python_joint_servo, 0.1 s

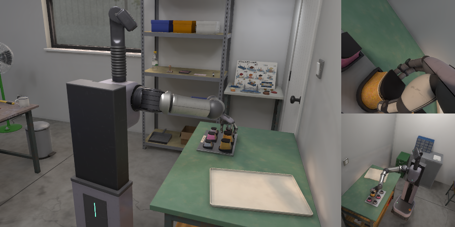R joints 71 59 99 82 45 93 -74, 530 -398 897, -2 -2 -100, 14 -99 2, 53, tips 12 6 105, 20 71 105, 6 72 106, -8 35 51. Torso joints 797. Base. Camera -926 -713 1505, 86 40 -33, 43 -90 2
arm.servo_j([1.241, 1.031, 1.727, 1.433, 0.786, 1.630, -1.287])
arm.gripper.move(0.053)
arm.move_thumb(0.012, 0.006, 0.105)
arm.move_index(0.020, 0.071, 0.105)
arm.move_middle(0.006, 0.072, 0.106)
arm.move_ring(-0.008, 0.035, 0.051)
torso.move(0.797)
base.move(0.000, 0.000, 0.000)

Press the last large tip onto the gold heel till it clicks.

arm.servo_j([1.249, 1.040, 1.731, 1.446, 0.791, 1.638, -1.289])
arm.gripper.move(0.055)
arm.move_thumb(0.012, 0.005, 0.105)
arm.move_index(0.020, 0.073, 0.105)
arm.move_middle(0.006, 0.073, 0.106)
arm.move_ring(-0.008, 0.034, 0.054)
